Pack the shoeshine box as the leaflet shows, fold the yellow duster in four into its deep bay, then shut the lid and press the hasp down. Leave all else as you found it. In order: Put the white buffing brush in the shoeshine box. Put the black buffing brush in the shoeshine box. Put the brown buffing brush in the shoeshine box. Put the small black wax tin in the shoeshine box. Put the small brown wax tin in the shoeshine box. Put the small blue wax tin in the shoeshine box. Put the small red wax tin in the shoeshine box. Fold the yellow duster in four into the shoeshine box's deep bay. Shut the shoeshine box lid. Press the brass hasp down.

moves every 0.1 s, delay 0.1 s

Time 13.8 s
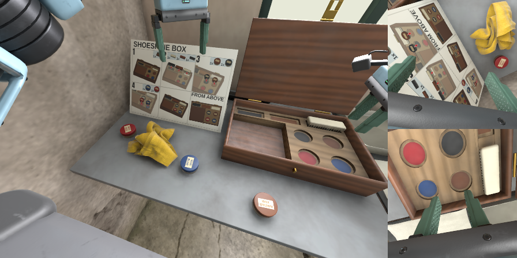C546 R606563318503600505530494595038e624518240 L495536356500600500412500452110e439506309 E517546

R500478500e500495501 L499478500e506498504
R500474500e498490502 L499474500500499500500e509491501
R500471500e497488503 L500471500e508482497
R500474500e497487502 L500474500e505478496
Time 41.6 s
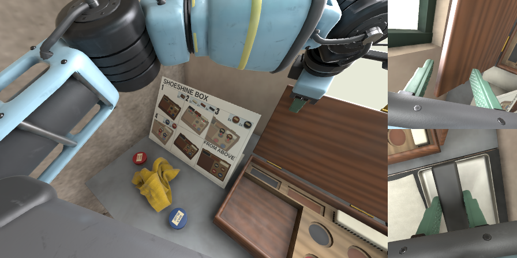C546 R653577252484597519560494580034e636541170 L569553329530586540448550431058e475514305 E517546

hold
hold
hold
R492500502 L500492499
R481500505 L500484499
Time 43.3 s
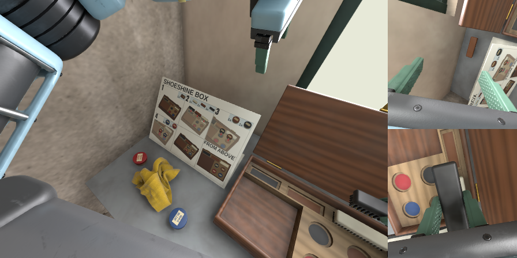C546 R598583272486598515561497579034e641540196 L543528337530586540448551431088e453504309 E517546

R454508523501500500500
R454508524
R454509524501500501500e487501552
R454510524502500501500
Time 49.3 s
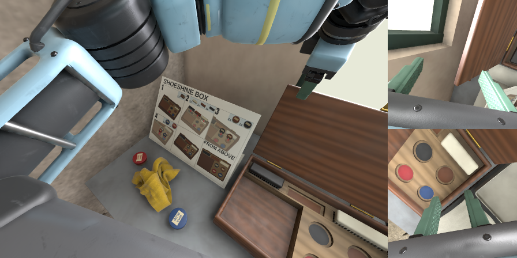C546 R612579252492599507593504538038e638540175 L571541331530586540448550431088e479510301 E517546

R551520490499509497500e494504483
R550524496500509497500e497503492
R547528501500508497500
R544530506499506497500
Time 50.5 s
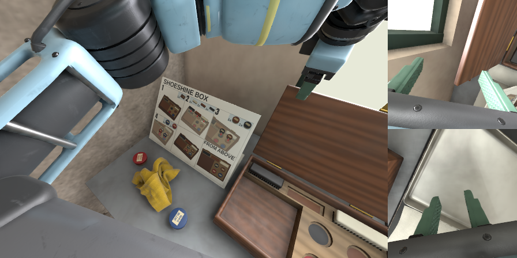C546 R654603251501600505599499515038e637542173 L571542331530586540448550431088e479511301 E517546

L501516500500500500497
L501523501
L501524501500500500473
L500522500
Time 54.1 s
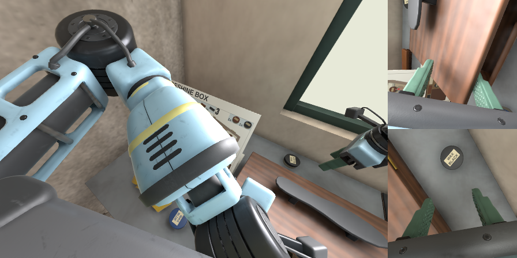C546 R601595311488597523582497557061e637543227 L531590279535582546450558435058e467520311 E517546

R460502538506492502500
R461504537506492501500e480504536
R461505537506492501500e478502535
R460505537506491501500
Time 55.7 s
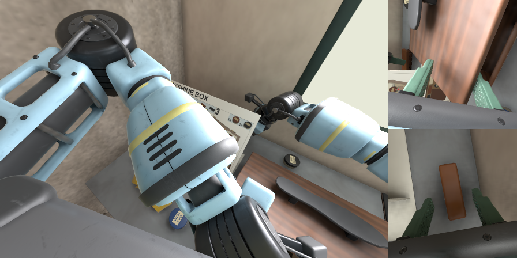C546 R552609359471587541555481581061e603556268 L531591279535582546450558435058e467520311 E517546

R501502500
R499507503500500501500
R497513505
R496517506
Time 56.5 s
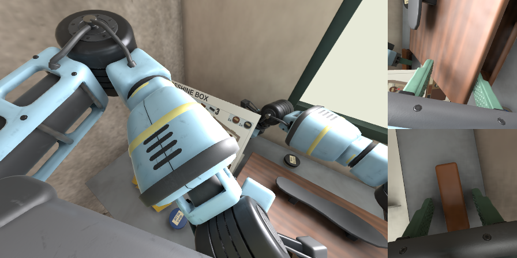C546 R550619362471587541556481581061e599561270 L531591279535582546450558435058e467520311 E517546

hold
R501500500
R501500500500500500460
R501500500500500500460
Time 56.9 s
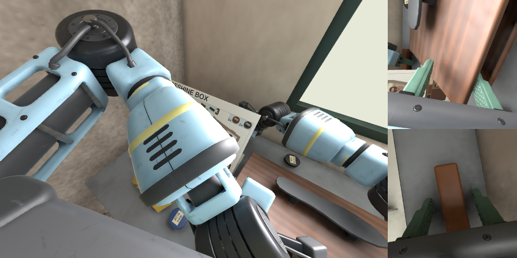C546 R550621362471587541556481581061e597562270 L531591279535582546450558435058e467520311 E517546

R500500500500500500460
R500500500500500500460
R500500500500500500490
R500500500500500500490
R500500500500500500490
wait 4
R501491499
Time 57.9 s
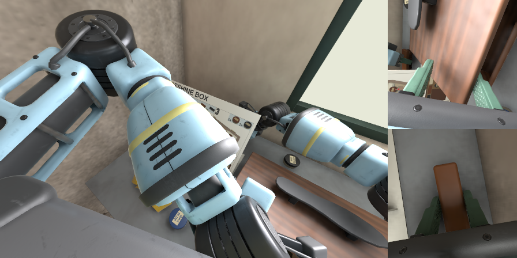C546 R550621362471587541556481581036e597562270 L531591279535582546450558435058e467520311 E517546

R504482496
R511475491
R519473484501500499500
R530478476502500498500e536484478
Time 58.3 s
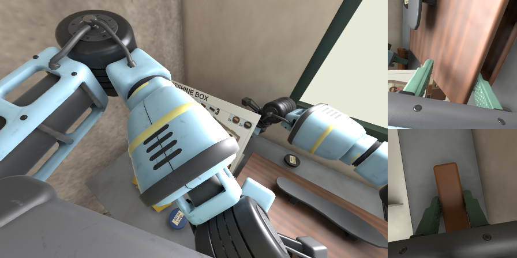C546 R551615361471587541556481581036e602559269 L531591279535582546450558435058e467520311 E517546

R538487470502500497500
R542493467503500497500
R542496467503500498500
R542498467502500498500
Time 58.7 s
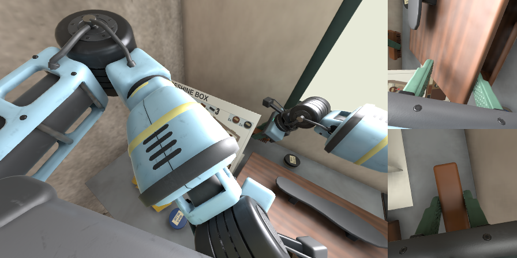C546 R567607348475586545555475579036e618554256 L531590279535582546450558435058e467520311 E517546

R542499467501500498500
R542499467501500499500
R542500467501500499500
R542500467e519493458
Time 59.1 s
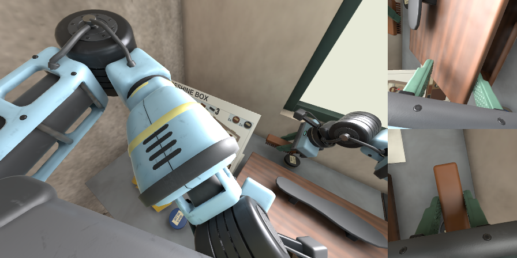C546 R586606333477585547555471578036e631553238 L531590279535582546450558435058e467520311 E517546

R542500467e516492459 L503497501
R542499467e513494459 L504490503
R542499466e510495460 L506481505
R541498466e508492459 L509471509
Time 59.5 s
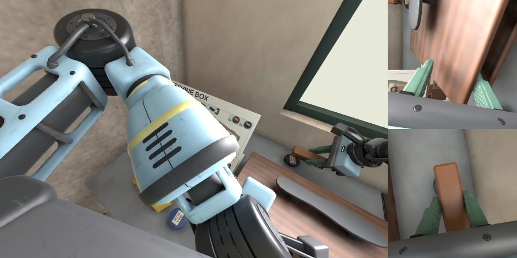C546 R604606319478585548555470578036e639550219 L531589280535582546450558435058e466519311 E517546

R541499466499501501500 L511464513499500500500
R542498467498501501500 L514460517
R542498467497500502500 L515459520499500500500e488482496
R541497466497500503500 L516461521e491483495
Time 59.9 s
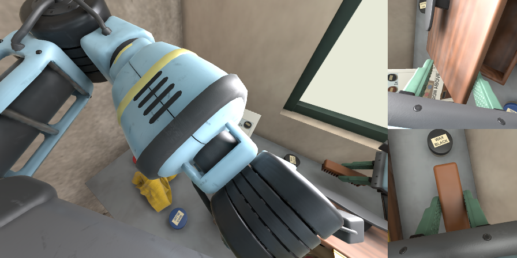C546 R622605304477585547556472578036e641547202 L535575285534582545450557435058e461512310 E517546

R541496466497501503500 L517463524499499501500
R541496466497500503500 L518467525
R541496466496500503500 L520470527499500500500
R539495468496500503500 L522475530499501500500
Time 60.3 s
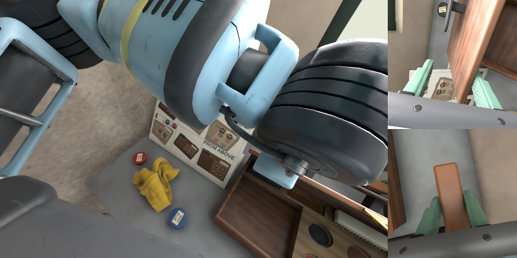C546 R640603289473586544557478579036e641545190 L543560295533583544450555433058e458507309 E517546

R537494471497500502500 L523480533499500501500
R529496477498500501500 L524486534499500501500
R519498484 L524491536499500501500
R509499493499500500500 L523497534
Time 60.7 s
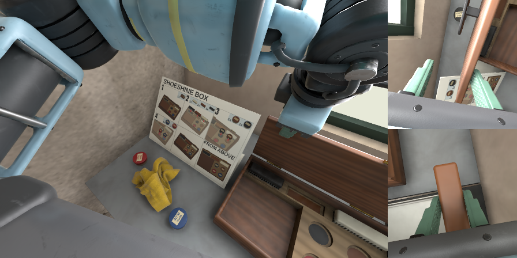C546 R655602278471587540558483580036e640544185 L552551306532585542449553433058e462507308 E517546

L522501531
L519504526500500500500
L516505522
L513506518500500501500
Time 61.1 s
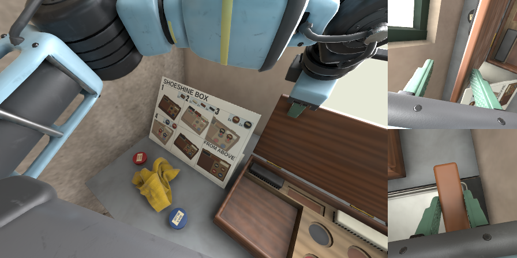C546 R658601275470587539558484580036e640543185 L563550321531586541448551432058e469511306 E517546

L511506515
L509506511
L506505508
L503503504
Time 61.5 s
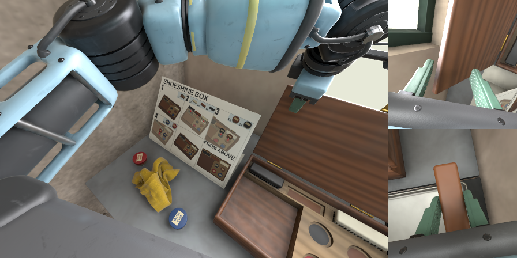C546 R658601275470587539558484580036e640543185 L568553328530586541448551432058e475514305 E517546

L501500501499499500500
hold
L500500500500500500500
R500499499 L500499500
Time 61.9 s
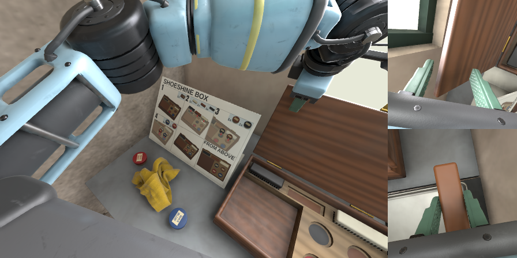C546 R658601275470587539558484580036e640543185 L569553329530587540448550431058e476515305 E517546

R497494495 L499492500
R492487488 L499484500
R486479480 L499477499
R481473474 L498475499499500500530
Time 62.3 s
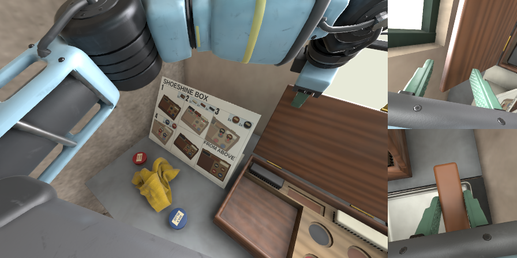C546 R656597271471587539558484580036e639542181 L569549329530586540448550431058e476513304 E517546

R478469470 L488478501496500503500
R474468470500500501500e486494463 L476485504492500507500
R471468472 L466497508488500509500
R467470474 L460506509486500510500
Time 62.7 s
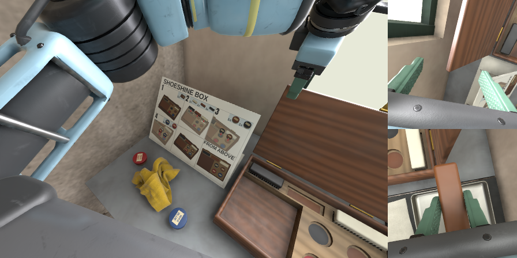C546 R646584258471587540558483580036e634539166 L562541330524591532445540427088e475509303 E517546

R462473478499500501500 L459509509486500510500
R458476483 L462506508488500509500
R454483491e490499484 L470503507491500507500
R451491500500500501500e496503494 L479501505494500505500
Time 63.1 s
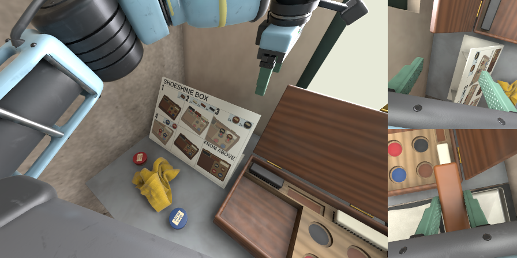C546 R629573249471587539558484580036e628536154 L545543334511598514441518421088e468511307 E517546

R452499511 L490501502
R454506520500500501500 L497501501499500501500
R458513528
R464517533500501501500
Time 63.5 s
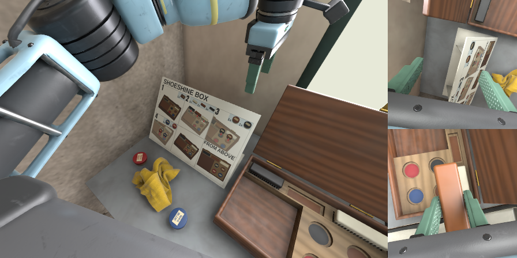C546 R608574255471587539559484580036e629537156 L541544335508599510440512421088e466512309 E517546

R471521536 L501500500
R476524539
R482526541500500500500
R488527541
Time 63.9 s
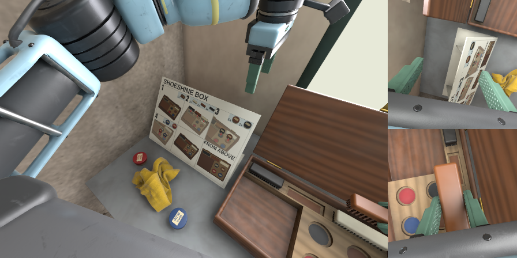C546 R596582269470587539559485579036e637539175 L541544335507599510440512421088e466512308 E517546

R493530538
R496532532500501500500
R495527520
R494519508
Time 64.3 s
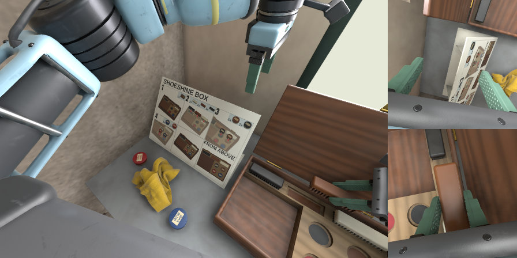C546 R592597286470587538560486579036e641546194 L541544335507599510440512421088e466512308 E517546

R496509502500500500500
R499503500
hold
R500500500
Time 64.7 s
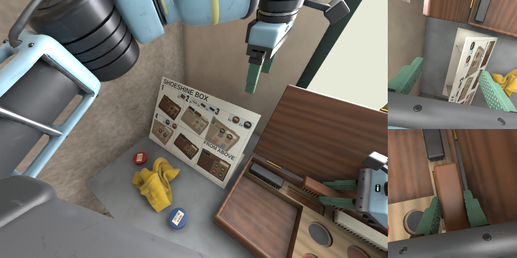C546 R590600288470587538560486579036e641548197 L541544335508599510440512421088e466512308 E517546

R499500500
R493504501
R488510502
R489515501500500499500e500503508
R493517501
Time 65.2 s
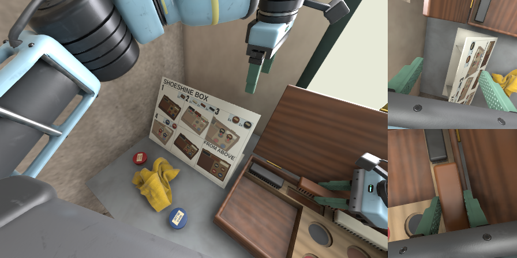C546 R587602288470587538560486579036e641550200 L541544335508599510440512421088e466512308 E517546

R498515500
R500512500
R501512499
R501515499
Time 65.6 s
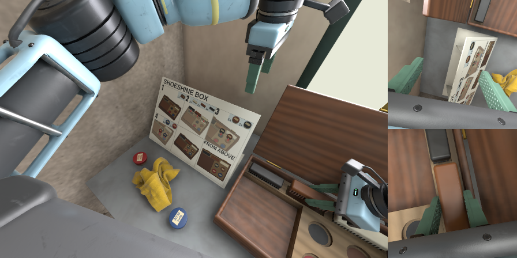C546 R586607289471587540560484579036e641551201 L541543335508599510440513421088e466512309 E517546

L501501502
R500515499
hold
R500515499495501502510
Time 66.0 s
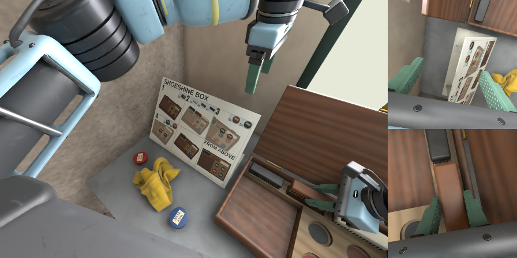C546 R586608289472586542559481578036e641551201 L541544335508599510440512421088e466512309 E517546

hold
hold
hold
hold
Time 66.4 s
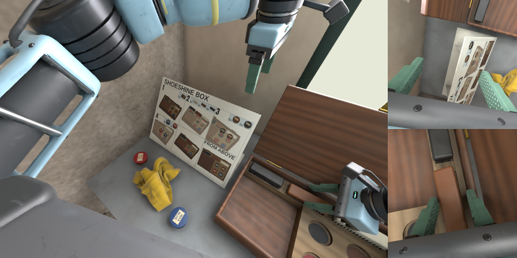C546 R586608289471586541560482578045e641551201 L541543335508599510440513421088e467512309 E517546

R503515502496500501493
hold
hold
hold
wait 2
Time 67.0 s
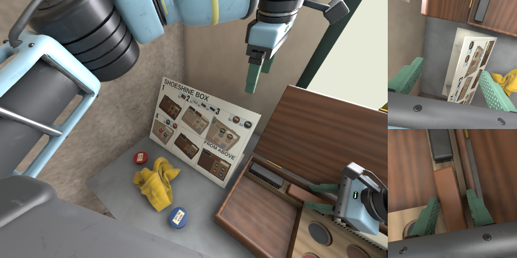C546 R586608288471586542560482578045e641551200 L541543335508599510440513421088e467512309 E517546

hold
hold
E493497
E472490
E440478
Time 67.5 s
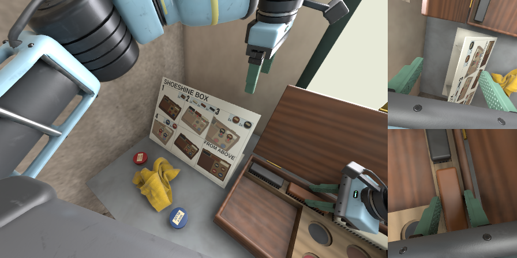C546 R586608289471586542559481578038e641551201 L540543335508599510441513420088e466512309 E516546

E407466
E380456
E364451
E361449
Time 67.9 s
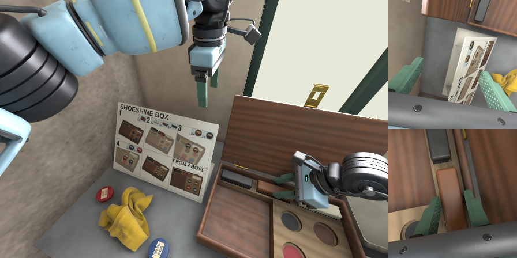C538 R561610313459586530529481594038e643553248 L503546340504599512471513405088e442514291 E497539

E370453
R501515500 E392461
E425473
R501515500
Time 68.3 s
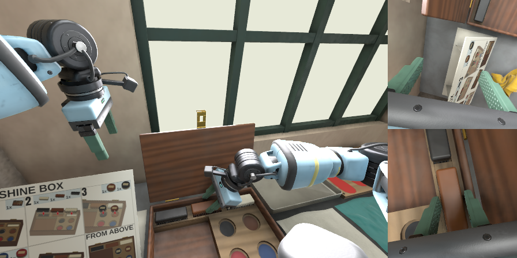C526 R505615330449586503474481595038e609558321 L442551322497599512527513405088e417519247 E464527

hold
hold
hold
hold
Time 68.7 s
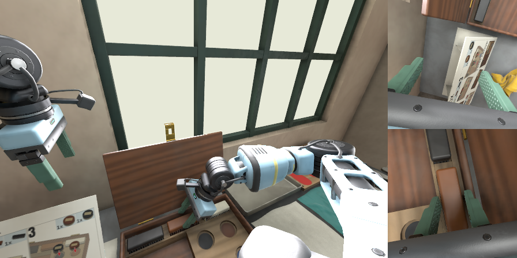C524 R491616329449586496461481590038e595559334 L429552312495599512540513409088e415520234 E456524

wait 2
R501506500 L503501508502500501500
R501497500 L508500515504500502500
R501483499 L515499521507500504500
R504469498499500499500 L519497525511500505500
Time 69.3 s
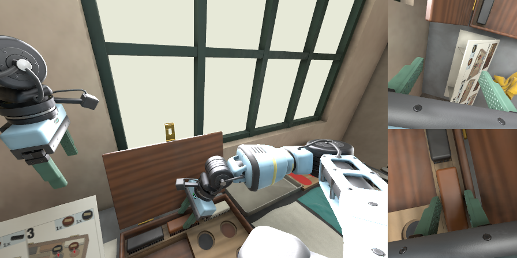C524 R491616328452587494460484590038e595559334 L431552314494599514540516410088e417520235 E456524

R515462495503499500500 L521497527514500506500
R526461495506498502500 L521497528514500506500
R537466500507498502500 L521498528513500506500
R544473508507498502500 L520498527512500505500
